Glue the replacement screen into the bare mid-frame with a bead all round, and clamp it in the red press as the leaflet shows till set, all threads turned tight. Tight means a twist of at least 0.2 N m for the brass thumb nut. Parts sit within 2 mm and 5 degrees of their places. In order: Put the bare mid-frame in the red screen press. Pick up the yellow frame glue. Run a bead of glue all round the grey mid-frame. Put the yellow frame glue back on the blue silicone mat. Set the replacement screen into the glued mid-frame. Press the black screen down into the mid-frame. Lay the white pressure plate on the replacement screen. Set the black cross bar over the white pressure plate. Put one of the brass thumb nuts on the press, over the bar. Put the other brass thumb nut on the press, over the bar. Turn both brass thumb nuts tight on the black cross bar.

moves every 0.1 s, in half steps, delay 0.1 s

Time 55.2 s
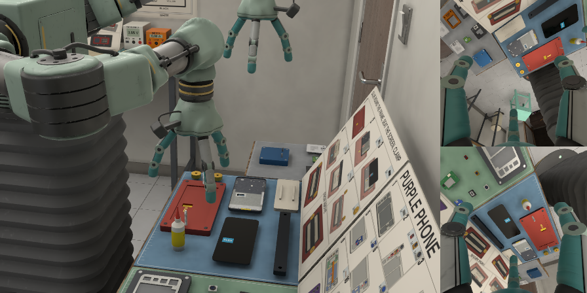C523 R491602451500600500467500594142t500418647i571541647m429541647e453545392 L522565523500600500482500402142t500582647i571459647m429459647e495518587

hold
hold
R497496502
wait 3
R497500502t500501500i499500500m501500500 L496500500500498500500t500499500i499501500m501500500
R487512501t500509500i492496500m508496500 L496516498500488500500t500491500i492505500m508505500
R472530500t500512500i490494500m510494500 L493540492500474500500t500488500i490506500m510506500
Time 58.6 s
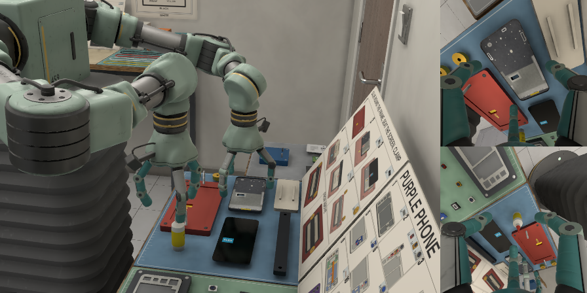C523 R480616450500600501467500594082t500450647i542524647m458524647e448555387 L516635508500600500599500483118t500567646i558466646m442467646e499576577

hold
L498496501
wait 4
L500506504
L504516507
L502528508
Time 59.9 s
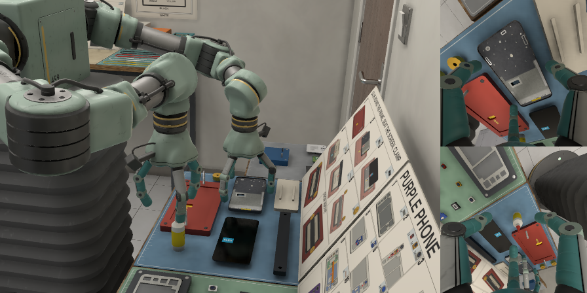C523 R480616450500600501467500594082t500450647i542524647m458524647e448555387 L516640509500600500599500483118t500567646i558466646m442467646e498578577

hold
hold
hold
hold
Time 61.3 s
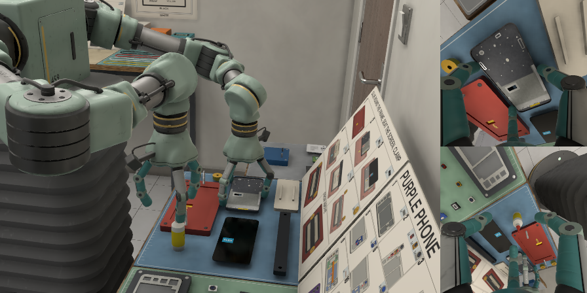C523 R480616450500600501467500594082t500450647i542524647m458524647e448555387 L517642509500600500599500483111t500552648i558462646m442463646e497579577

hold
L497490502
L497478502
L497450502
L492426498
L470416487
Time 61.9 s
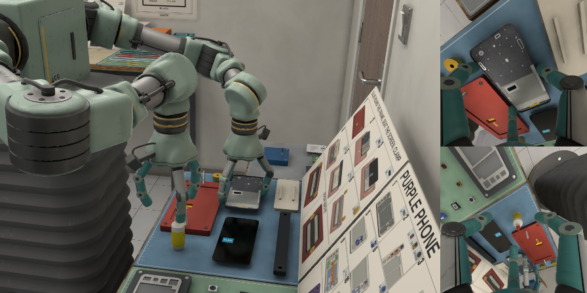C523 R480616450500600501467499594082t500450647i542524647m458524647e448555387 L516640509500600500599500483111t500552649i558462646m442463646e498578577

L440424474
L403448458
L375470446500502500500
L364492442
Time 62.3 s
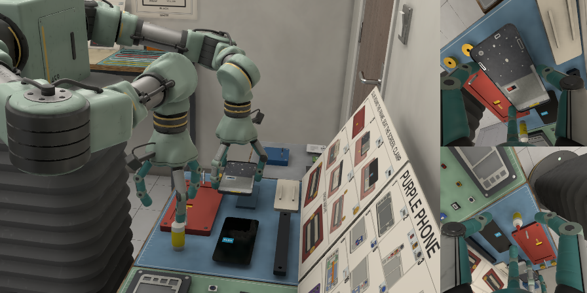C523 R480616450500600501467500594082t500450647i542524647m458524647e448555387 L510629506500600500599500483111t500552649i558462646m442462646e500572576

L370508445
L399530460501502502500e494530448
L435548475e492532465
L465552487
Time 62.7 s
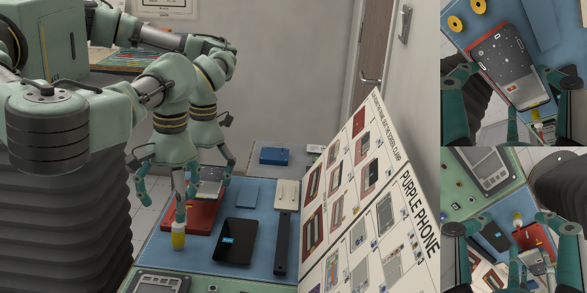C523 R480616450500600501467499594082t500450647i542524647m458524647e448555387 L491629498500600500598500482111t500552649i558462646m442462646e499575567

L484548495
L493530499
L497516502
hold
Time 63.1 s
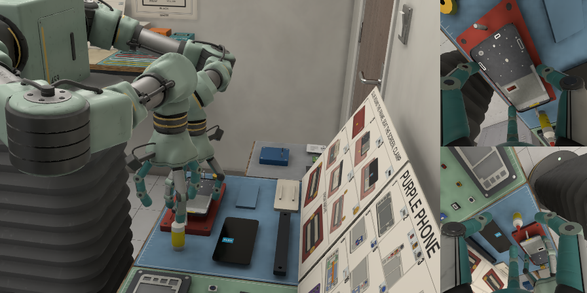C523 R480616450500600501467499594082t500450647i542524647m458524647e448555388 L487637496500600501598500482111t500552649i558462646m442462646e498579565

hold
hold
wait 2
L497500502498500497500
L497504502e501496502
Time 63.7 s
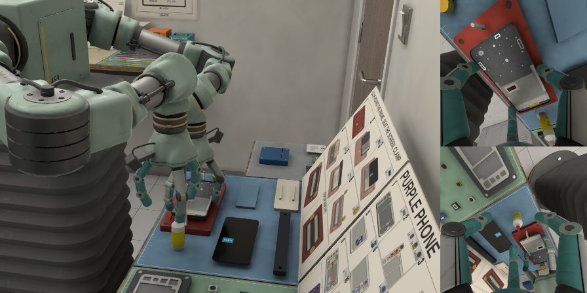C523 R480616450500600501467499594082t500450647i542524647m458524647e448555387 L487638496500600500598500482111t500552649i558462646m442462646e498580565

L495506503497502495500e501494502
L498508504e503490501
L498506504
hold
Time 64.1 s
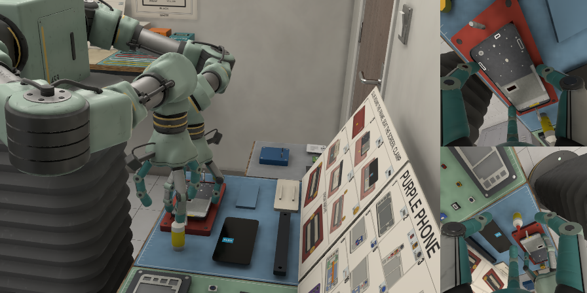C523 R480616450500600501467499594082t500450647i542524647m458524647e448555387 L487639496502600499598498481111t500552649i558462646m442462646e498579566

hold
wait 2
Lt500495500i500502500m500502500
Lt500499500i500500501m500500501
Lt500501500i501499500m499499500
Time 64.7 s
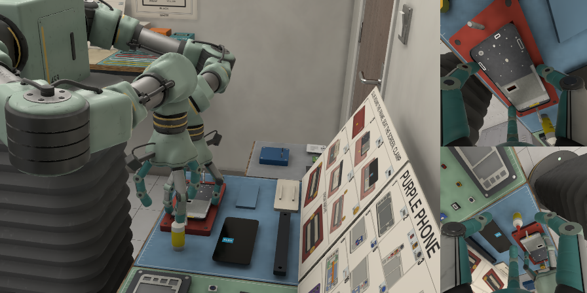C523 R480616450500600501467499594082t500450647i542524647m458524647e448555387 L487639496502600499598498481112t500552649i558462646m442462646e498579566

Lt500503500i503499500m497499500
Lt500504501i504499500m496499500
Lt500513501i507498500m493498500
Lt500515499i505500500m496500500
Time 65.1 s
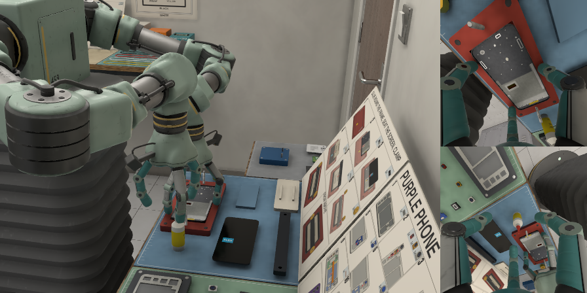C523 R480616450500600501467499594082t500450647i542524647m458524647e448555387 L487639496502600499598498481120t500557649i562460646m438461646e498579566

Lt500513497i501502500m498502500
Lt500508498i499503501
Lt500505499
hold
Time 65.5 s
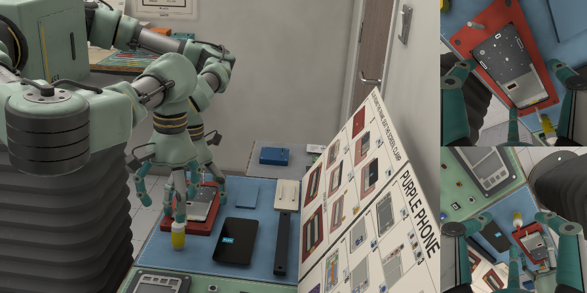C523 R480616450500600501467499594082t500450647i542524647m458524647e448555387 L487639496502600499598498481133t500572647i564461647m435462646e498579566

Li500501500
L498494501m500501501
L498486501
L498468501
L498446501501500502500
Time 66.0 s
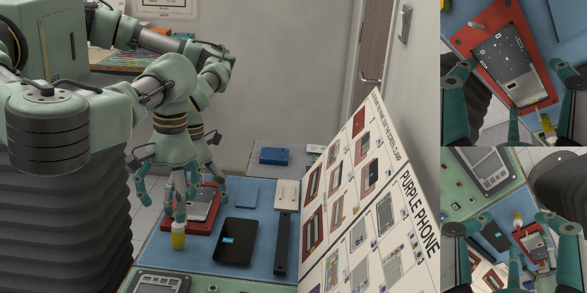C523 R480616450500600501467499594082t500450647i542524647m458524647e448555387 L487639496502600499598498481133t500574647i564463647m435463647e498579566

L498434501
L497434502502500503500
L498448504
L498466504
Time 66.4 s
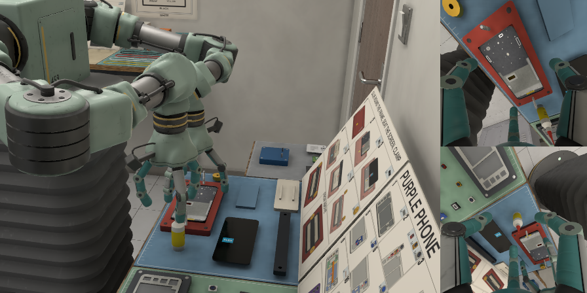C523 R480616450500600501467499594082t500450647i542524647m458524647e448555387 L487630496501600500598499481133t500574647i564463647m435463647e500573565

hold
hold
hold
hold
